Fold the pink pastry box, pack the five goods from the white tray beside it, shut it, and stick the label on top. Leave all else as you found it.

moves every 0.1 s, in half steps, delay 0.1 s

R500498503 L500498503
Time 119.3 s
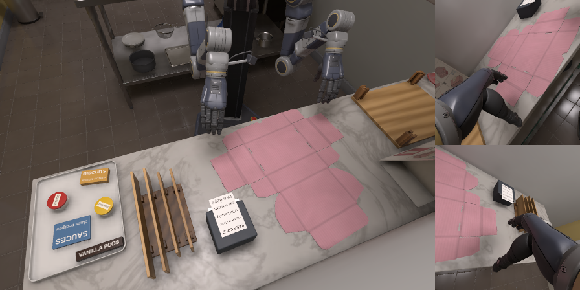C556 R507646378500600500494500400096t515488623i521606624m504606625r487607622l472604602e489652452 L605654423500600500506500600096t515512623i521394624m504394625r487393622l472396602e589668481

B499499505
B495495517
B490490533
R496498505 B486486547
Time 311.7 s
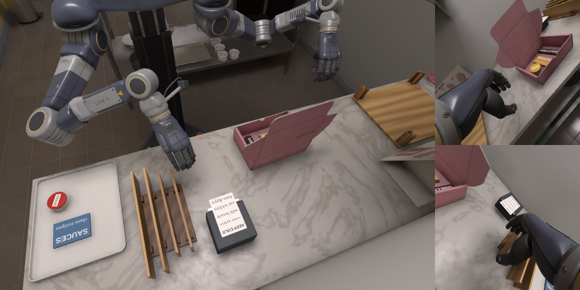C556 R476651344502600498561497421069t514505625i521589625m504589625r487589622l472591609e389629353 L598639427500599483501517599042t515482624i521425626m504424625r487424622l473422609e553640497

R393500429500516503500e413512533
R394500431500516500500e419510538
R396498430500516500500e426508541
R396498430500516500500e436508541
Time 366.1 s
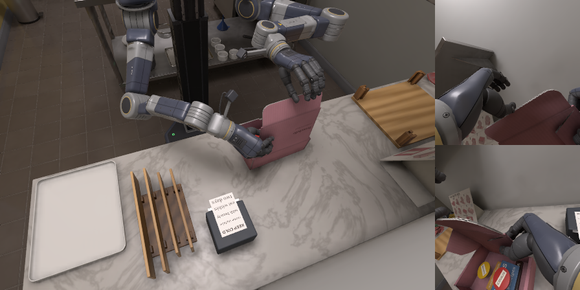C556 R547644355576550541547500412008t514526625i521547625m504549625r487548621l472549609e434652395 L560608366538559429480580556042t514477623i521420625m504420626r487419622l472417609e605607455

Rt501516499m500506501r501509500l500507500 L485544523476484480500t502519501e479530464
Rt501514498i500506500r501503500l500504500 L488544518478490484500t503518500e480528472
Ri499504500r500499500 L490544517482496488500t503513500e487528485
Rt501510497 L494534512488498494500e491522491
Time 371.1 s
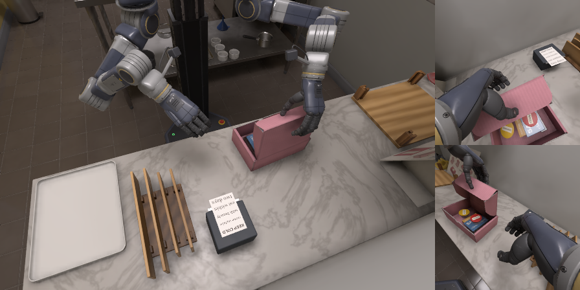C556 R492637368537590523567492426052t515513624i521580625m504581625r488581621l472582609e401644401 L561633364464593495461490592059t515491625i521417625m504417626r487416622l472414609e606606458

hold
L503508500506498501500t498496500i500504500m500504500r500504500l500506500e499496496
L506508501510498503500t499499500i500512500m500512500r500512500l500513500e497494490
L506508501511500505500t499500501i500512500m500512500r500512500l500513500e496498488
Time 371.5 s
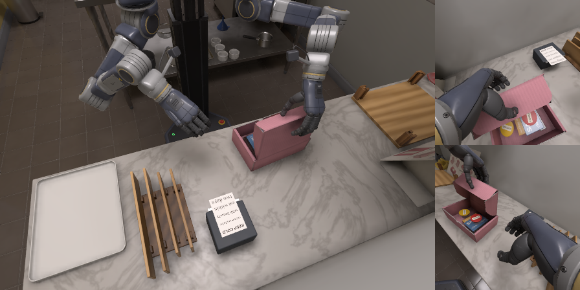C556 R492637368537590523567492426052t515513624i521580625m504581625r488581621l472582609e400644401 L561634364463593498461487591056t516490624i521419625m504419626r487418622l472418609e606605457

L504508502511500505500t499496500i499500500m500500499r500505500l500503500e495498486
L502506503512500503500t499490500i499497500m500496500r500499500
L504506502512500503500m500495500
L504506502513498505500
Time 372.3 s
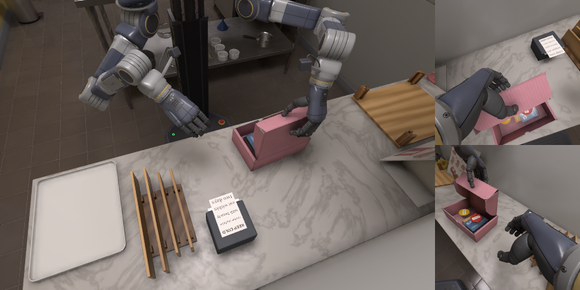C556 R492637368537590523567492426052t515513624i521580625m504581625r488581621l472582609e400643401 L562635365455588515463467587047t518485625i520424625m504422625r487425622l472424609e603604451

L493508527483498490500
L490510534475500486500e525510549
Re500502497 L489512533472500485500e522510551
L489514533473500487500
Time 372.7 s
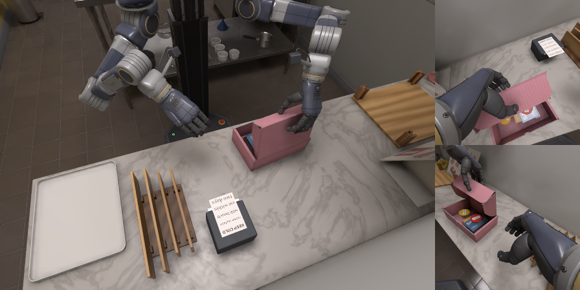C556 R492637368537590523567492426052t515513624i521580625m504581625r488581621l472582609e400643401 L560636369460592505461479590047t519484624i520424625m504422625r487425622l472424609e606605457

L489516530475500486500
L489520530475500486500
L489520530473498487500
L491522529475498489500
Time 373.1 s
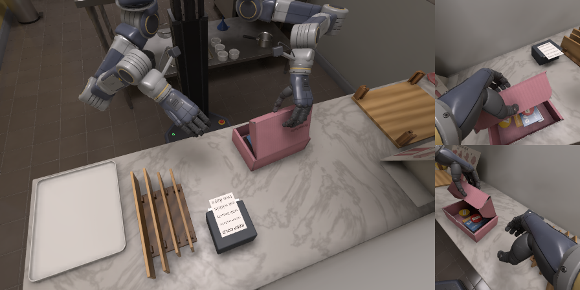C556 R492637368537590523567492426052t515513624i521580625m504581625r488581621l472582609e401643401 L557639375468594487460499592047t519485624i520424625m504422625r487425622l472424609e609609467

L491522526476500487500
L494516516484500492500
Le501502509
hold
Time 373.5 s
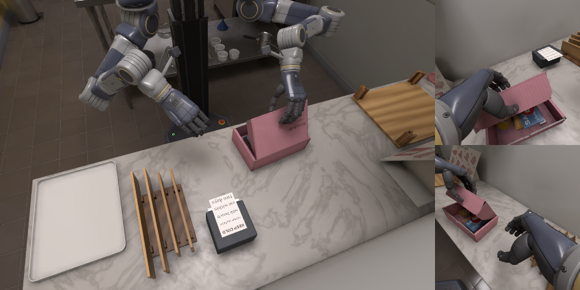C556 R492637368537590523567492426052t515513624i521580625m504581625r488581621l472582609e401643401 L555641379474593475460514591047t519485624i520424625m504422625r487425622l472424609e610614473

hold
L498514511488500494500
L494524522479498488500
L490526527476498487500
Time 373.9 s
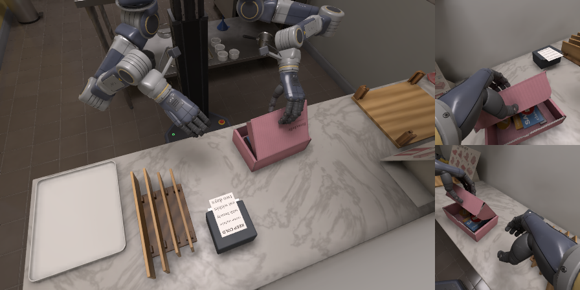C556 R492637368537590523567492426052t515513624i521580625m504581625r488581621l472582609e401643401 L555643380477592470461519590046t518484624i520424625m504422625r487424622l472424609e611614475

L490524524475500489500
L489524523476500487500t497492499i500504499m500503499
L489524523477500489500m500504499l500504500
L491524521479500491500e485552538
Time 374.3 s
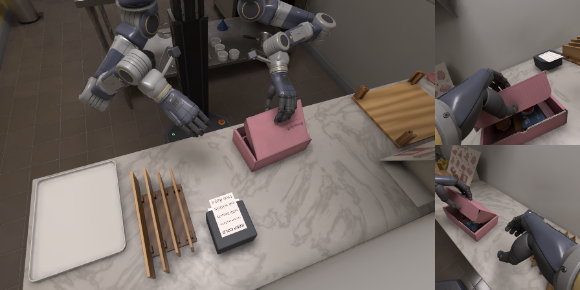C556 R492637368537590523567492426052t515513624i521580625m504581625r488581621l472582609e401643401 L553647384484588456463535586045t518483624i520424625m504423625r487423622l472424609e609625482

L492524520479500491500
L492524520481500491500t498493499
L491526519481500491500i500502500
L493526517481498491500t500494499m500504500l500501500
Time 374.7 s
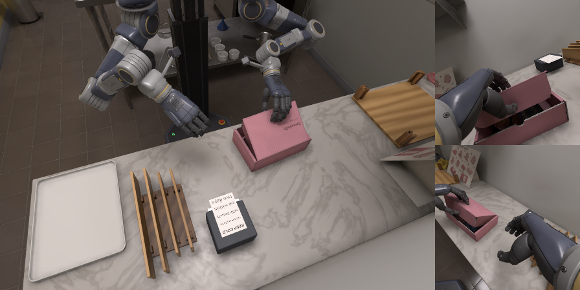C556 R492637368537590523567492426052t515513624i521580625m504581625r488581621l472582609e401644401 L552653387490581443466552579042t517482624i521426625m504423625r487423622l472427609e606637490

L493522515484500494500
L494512509490500497500
Li500503500m500505499r500503499l500502500
hold
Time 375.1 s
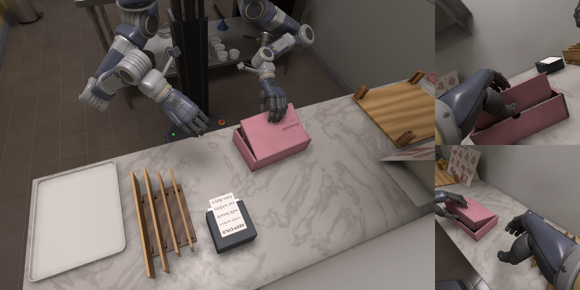C556 R492637368537590523567492426052t515513624i521580625m504581625r488581621l472582609e401643400 L551657389494576435468560574041t517481624i521426625m504423626r487423622l472428609e600646499

hold
R506508484486508500500t500505500i500495500m500492500r500495500l501494500 L501498502509502506500t500497500i500501500m500502500r500501500l500501500
R513518463472518498500m500490500 L503496500520502510500t500499500i500499500m500499500r500499500l500499500
R516522457469522498500i500495500m500496500r500495500l500494500 L501496502527502513500t500501500i500497500m500498500r500497500l500497500e534444458
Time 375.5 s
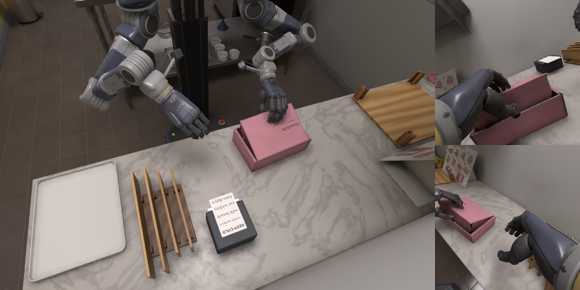C556 R493639365537592515564487424047t515516624i521578625m504577625r488579622l472579609e401644401 L551657389491579439468556577042t517482624i521427625m504424626r487424622l472429609e601645498

R516522457467522499500t500504500i500495500m500497500r500495500l500496500 L498500504529500513500t500502500i500496500m500497500r500496500l500496500
R519520457467522499500t500504500r500495500 L497504507529500513500t500503500i500495500m500497500r500496500l500495500
R519522457466520497500t500504500i500497500 L496508508530500515500t499506500i500493500m500496500r500495500l500490500
R519522457466520497500 L497506507528500515500r500496500l500490500
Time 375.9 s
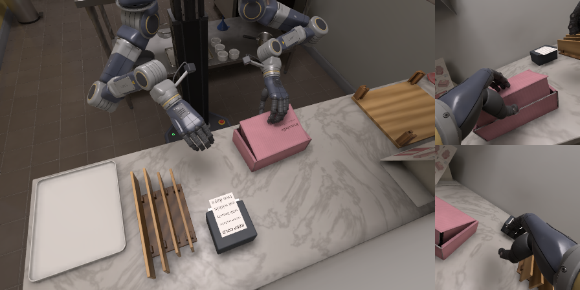C556 R497643354539591487550467420037t515521624i521572625m504572625r488572621l473574609e403650404 L550657391483589457464535586049t517485624i521422625m504419626r487419621l472424609e607633490

R517522458467522499500t501508499i500496500m500498500 L497506507527500513500m500497499r500496500e511460475
R517522458467522499500t500502500i500499500m500499500 L497510507524500510500t499502500i500498500l500497500
R517522456466522497500t500506499i500497500m500498500 L496512505521500509500t499501500
R517524456466522497500t500497500i500501500m500501500e539542531 L498516504517500510500m500501500r500502500e504482485
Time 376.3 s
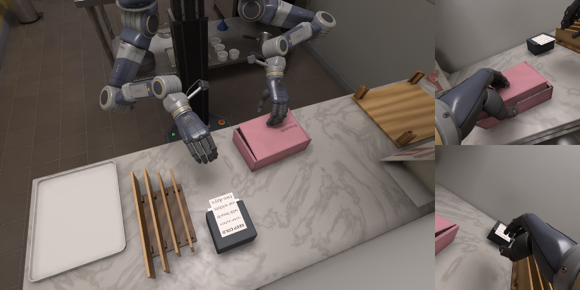C556 R501648343536584459538447424029t515526624i521570625m504570625r488571621l473574609e409659409 L550659392475593474461515591058t516489624i521418625m504415625r488413621l472415609e610625484

R517524456467522499500 L498516501513500508500m500502500
R517524456467522499500t500496501 L498516504508500504500r500504501
R515522460469520498500 L498514504r500504501
R509514479480512500500 L500510503r500504501
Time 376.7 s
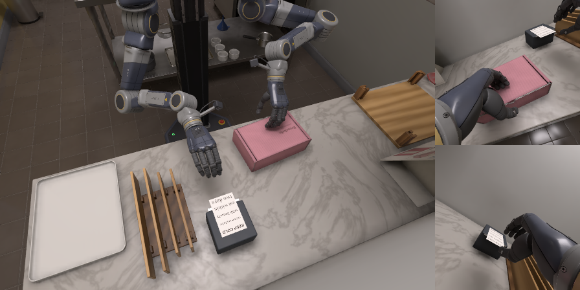C556 R505653332528571435525430434033t515523624i521570625m504571625r488571621l473574609e419668416 L549663393471594482461505592058t515489624i521417625m504417625r488414622l472414609e610623482

R501504494
L498506501r499504500
R497500500 L498502501503500500500
L507480503505506497500
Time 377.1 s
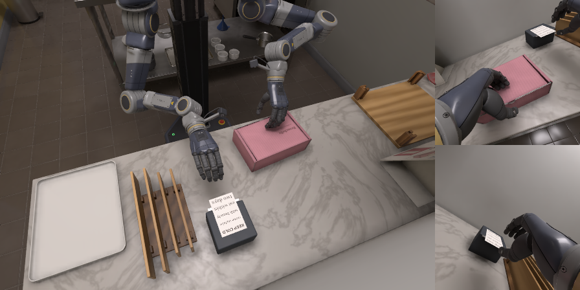C556 R505654330526567430523426437033t515523625i521570625m504571625r488571621l473574609e423670418 L550663393471594481461506592057t515489624i521417625m504417625r488415622l472414609e610623482

L517454503506512491500
L521438502503516488500r500500499
L518442504503516488500r500499500e507438503
L510464503r500498500
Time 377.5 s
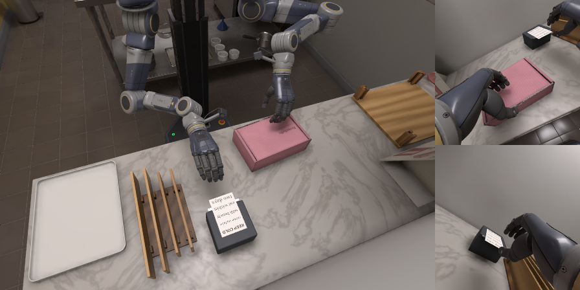C556 R505654330526567430523426437033t515523625i521570625m504571625r488571621l473574609e423670419 L553654393477596487470505595057t515489624i521417625m504417625r487418621l472414609e612615482

L503486500
hold
hold
hold
hold
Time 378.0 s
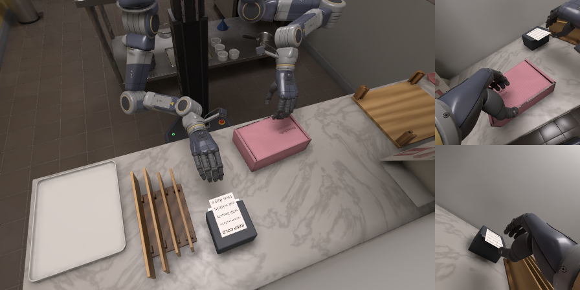C556 R505654330526567430523426437033t515523625i521570625m504571625r488571621l473574609e423671418 L555651393478597488472505596057t515489624i521417625m504417625r487417622l472414609e612610483

R497498502
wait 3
R500524493487500495500
R502548482476500490500
R505556479474500491500e530524555
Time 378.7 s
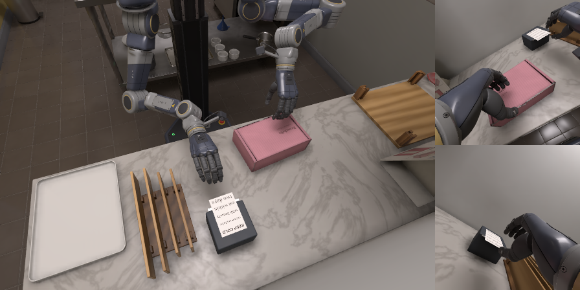C556 R505658328527562426521421442033t515523625i521571625m504571625r488571621l473574609e423672421 L554651393478597488472505596057t515489624i521417625m504417625r487417622l472414609e612610483

R509550479478500494500e520508525
R513534473487498495500
R513514466
R510500463
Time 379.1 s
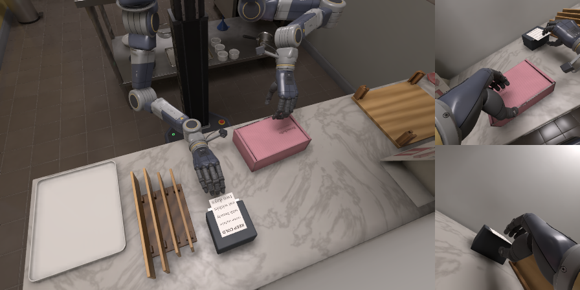C556 R508666322530551419518414453033t515523625i521571625m504571625r488571621l473574609e428675427 L555651393478597488472505596057t515489624i521417625m504417625r487417622l472414609e612609483

R510496466
R506496478
hold
hold
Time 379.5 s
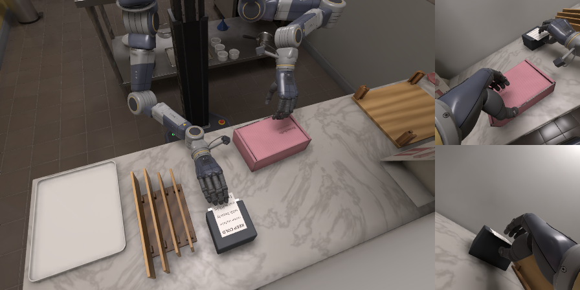C556 R510666316530551419517414453033t515523625i521571625m504571625r488571621l473574609e429672419 L555651393478597488472505596057t515489624i521417625m504417625r487417622l472414609e612609483

hold
Rt500504500i500497500m500497500r500497500l500496500 Lt500496500i500504500m500503500r500503500l500503500
Rt500506500i500496500m500496500r500495500l500495500 Lt500488500i500512500m500511500r500512500l500512500
Ri500496500m500496500l500495500 Lt500488500i500512500m500512500r500512500l500512500
Rt500505500i500495500m500496500r500495500l500495500 Lt500489500i500512500m500511500r500512500l500511500
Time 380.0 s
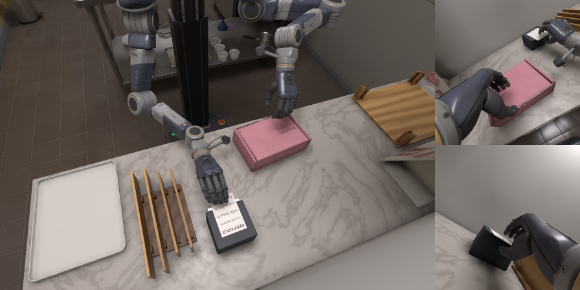C556 R510666316530550419517414453028t515526625i521568625m504569625r488569621l473571609e429672419 L555651393478597488472505596049t515485624i521422625m504421625r487421622l472419609e612609483

Rt500505500i500496500m500496500r500495500l500495500 Lt500491500i500505500m500509500r500505500l500505500
Ri500495500m500496500r500495500l500495500 Lt500498500i500505500m500504500r500505500l500505500
Rt500505500i500495500m500496500r500495500l500495500 Lt500497500i500503500m500504500r500504500l500504500
Rt500505500i500495500m500496500r500495500l500495500 Li500501500m500500501
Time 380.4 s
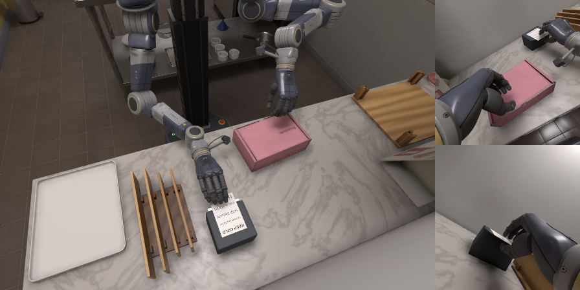C556 R510666316530550419517414453016t515532625i521562625m504563625r488562622l472564609e429672419 L555651393478597488472505596026t515474624i521433625m504433625r487433622l472431609e612609483

Rt500505500i500495500m500496500r500495500l500495500 Lt500493499i500503500m500501500
Rt500505500i500495500m500496500r500495500l500495500 Lt500499500i500501500
Rt499505500i500495500m500495500r500495500l500495500 Lt500495498i500504499m500502499
Rt499505500i500495500m500495500r500495500l500495500 Lt500501500i501500500m500501500
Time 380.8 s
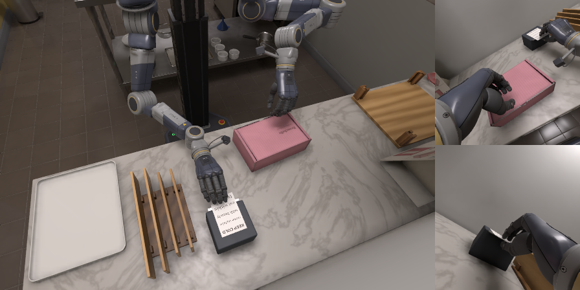C556 R510666316530550419517414453005t516538625i521556626m504559625r488556622l472558609e429672419 L555651393478597488472505596020t515470624i521436625m504434625r487435622l472433609e612609483

Ri500499500m500495500r500496500 Li500499500
Rt500501499m500495500
Rt501506498i500496499m500500499r500499499l500497500
Rt501512496i500493498m500499499r500498499
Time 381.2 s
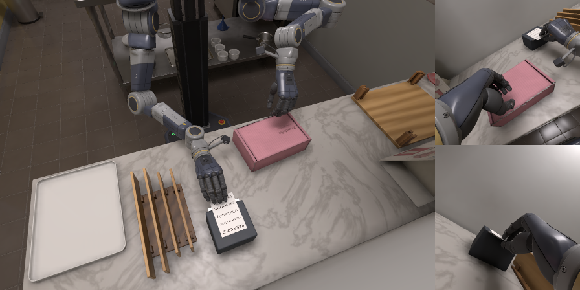C556 R510666316530550419517414453001t515539625i521555626m504555626r487553622l472554609e429672419 L555651393478597488472505596020t515470624i521436625m504435625r487435622l472433609e612609483

Rt502517494i500490497m500498498
Ri499490496m500496498
R500502500500500500500t501514495r501496498
Rt501513495
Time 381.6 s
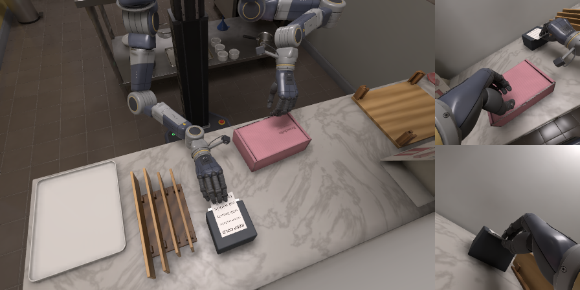C556 R510665316530550419517413453000t515542624i521554626m504555625r487553622l472551609e429672419 L555651393478597488472505596020t515470624i521435625m504435625r487435622l472433609e612609483

Ri499490496
Rr500497499
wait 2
L500498500502504499500
L515496490505524494500
L530492476507546490500
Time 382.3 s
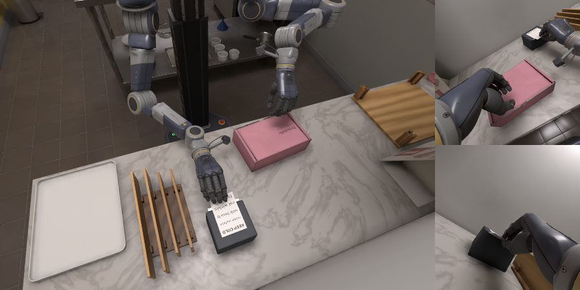C556 R510665316530550419518413454000t515542624i521554626m504555625r487553622l472551609e429672419 L555651393478597489473505596020t515470624i521435625m504435625r487435622l472433609e612609483

L538490468508558487500
L538490468507562485500
L535490470507562485500
R498500501 L529492472505562487500
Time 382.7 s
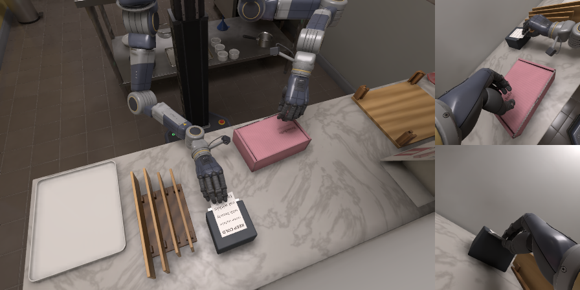C556 R510665316530550419518413454000t515542624i521554626m504555625r487553622l472551609e429672419 L563649388486599503513499599020t515471624i521435625m504435625r487435622l472433609e612607480

R498480504 L525494473502564486500e489508444
R496456508 L520496473501564487500e487500440
R495440511 L519496474501562487500
R494438512 L518496477499562488500
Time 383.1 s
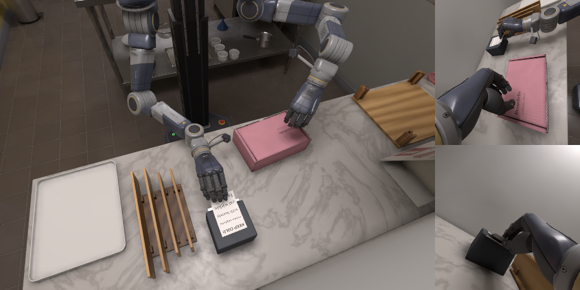C556 R510663316530550419518413453000t515543624i521554626m504554625r487552621l472551609e429671419 L569648382497600509551494586020t515471624i521435625m504435625r487435622l472433609e610609469

R492434516 L517496476499564488500
R491434526503500500500 L517498476499560488500
R486444552510496503500e470488489 L508498484499538491500e481488460
R479456581515494507500t501511496e460492502 L502498496498514497500
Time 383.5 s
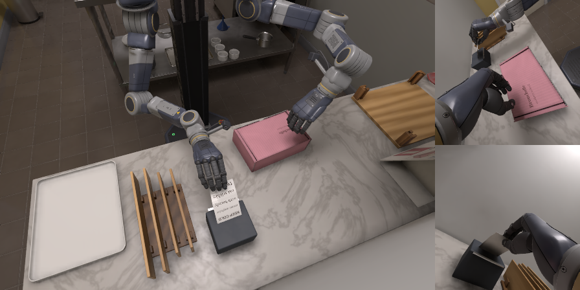C556 R509648320530551419518414452000t515543624i521553626m504555625r488550621l472551609e427670416 L574648376510599507587487548020t515471624i521435625m504435625r487435622l472433609e605609456

R478464600517492507500e464498511
R482474606519490509500e472500513
R499482602516492508500e491502509
R520488594511494505500e514504502
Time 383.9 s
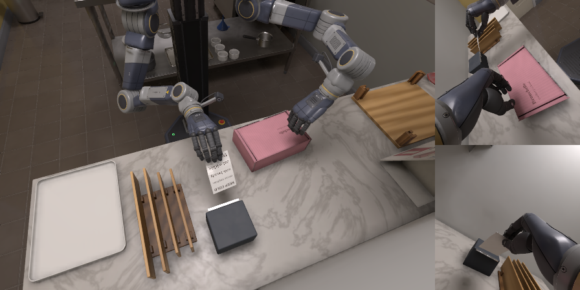C556 R505640340532562428525421444000t515543624i521553626m504555625r488550621l472551609e419669419 L574647375512599506589487543020t515471624i521435625m504435625r487435622l472433609e604608454

R545494583506496501500e532506497
R563500571500498500500e545506490
R574504558496498498500e551502486
R578508550492500496500e554500483
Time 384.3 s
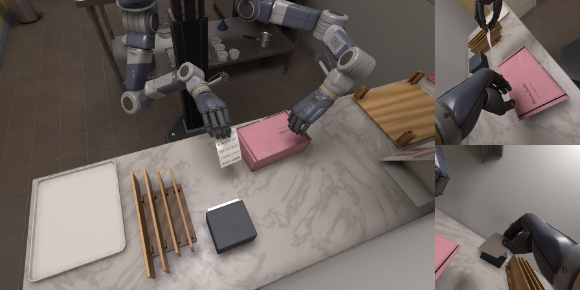C556 R514639358533565432529424441000t515543624i521553626m504555625r488550621l472551609e425671419 L574647375512599506589487543020t515471624i521435625m504435625r487435622l472433609e604608454

R580508546491500494500e556494479
R581508545491500494500e558490478
R579508545489500495500e561486479
R579508545490500497500
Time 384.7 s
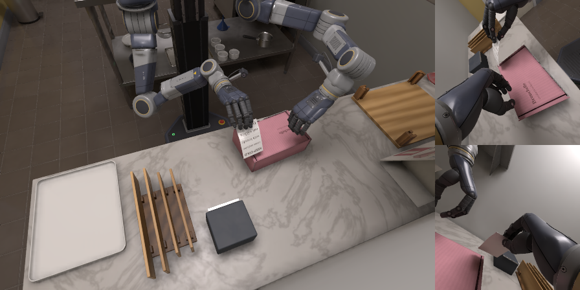C556 R532640368535560428526420446000t515543624i521553626m504555625r488550621l472551609e438670414 L575648375512599506589487543020t515471624i521435625m504435625r487435622l472433609e604608454

R579508545492498496500m501496498
R576508544491498494500
R548504529
R515500511
